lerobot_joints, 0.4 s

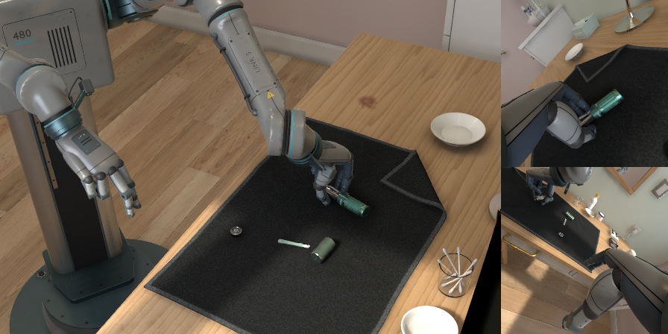R joints 152 17 36 118 -70 -28 66, 499 0 101, 0 0 -100, 89 45 0, 93, tips 15 -10 122, 24 103 119, 6 105 123, -8 31 78, -18 33 70. L joints 123 10 1 66 -21 -86 147, 601 390 17, 0 1 -100, 32 -95 -1, 24, tips 16 -27 122, 24 -64 123, 6 -67 123, -9 -31 78, -19 -32 70. Torso joints 635. Camera 1524 -170 961, -71 30 -63, 43 90 -5
{"right_j1.pos": 151.5, "right_j2.pos": 17.0, "right_j3.pos": 36.5, "right_j4.pos": 117.7, "right_j5.pos": -70.0, "right_j6.pos": -28.5, "right_j7.pos": 65.6, "right_grip.pos": 100, "right_thumb_x.pos": 14.9, "right_thumb_y.pos": -9.9, "right_thumb_z.pos": 122.0, "right_index_x.pos": 24.0, "right_index_y.pos": 103.3, "right_index_z.pos": 119.1, "right_middle_x.pos": 6.0, "right_middle_y.pos": 105.1, "right_middle_z.pos": 122.9, "right_ring_x.pos": -8.3, "right_ring_y.pos": 31.4, "right_ring_z.pos": 78.3, "right_little_x.pos": -18.2, "right_little_y.pos": 32.5, "right_little_z.pos": 70.4, "left_j1.pos": 123.2, "left_j2.pos": 10.3, "left_j3.pos": 1.0, "left_j4.pos": 66.4, "left_j5.pos": -21.1, "left_j6.pos": -85.6, "left_j7.pos": 146.9, "left_grip.pos": 26, "left_thumb_x.pos": 15.5, "left_thumb_y.pos": -26.7, "left_thumb_z.pos": 122.0, "left_index_x.pos": 24.1, "left_index_y.pos": -64.4, "left_index_z.pos": 122.8, "left_middle_x.pos": 6.3, "left_middle_y.pos": -67.4, "left_middle_z.pos": 122.8, "left_ring_x.pos": -9.0, "left_ring_y.pos": -31.3, "left_ring_z.pos": 78.1, "left_little_x.pos": -18.8, "left_little_y.pos": -31.8, "left_little_z.pos": 70.4, "t1.pos": 635.2}

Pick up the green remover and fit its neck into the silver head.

{"right_j1.pos": 151.5, "right_j2.pos": 17.0, "right_j3.pos": 36.5, "right_j4.pos": 117.7, "right_j5.pos": -70.0, "right_j6.pos": -28.5, "right_j7.pos": 65.6, "right_grip.pos": 100, "right_thumb_x.pos": 14.8, "right_thumb_y.pos": -9.7, "right_thumb_z.pos": 122.0, "right_index_x.pos": 23.3, "right_index_y.pos": 103.4, "right_index_z.pos": 119.1, "right_middle_x.pos": 5.9, "right_middle_y.pos": 105.1, "right_middle_z.pos": 122.9, "right_ring_x.pos": -8.6, "right_ring_y.pos": 30.8, "right_ring_z.pos": 77.5, "right_little_x.pos": -18.0, "right_little_y.pos": 32.3, "right_little_z.pos": 71.4, "left_j1.pos": 123.2, "left_j2.pos": 10.3, "left_j3.pos": 1.0, "left_j4.pos": 66.4, "left_j5.pos": -21.1, "left_j6.pos": -85.6, "left_j7.pos": 146.9, "left_grip.pos": 14, "left_thumb_x.pos": 14.5, "left_thumb_y.pos": -33.6, "left_thumb_z.pos": 122.2, "left_index_x.pos": 24.1, "left_index_y.pos": -60.4, "left_index_z.pos": 122.7, "left_middle_x.pos": 6.3, "left_middle_y.pos": -59.4, "left_middle_z.pos": 123.0, "left_ring_x.pos": -9.0, "left_ring_y.pos": -31.2, "left_ring_z.pos": 77.7, "left_little_x.pos": -18.4, "left_little_y.pos": -32.1, "left_little_z.pos": 71.0, "t1.pos": 635.1}
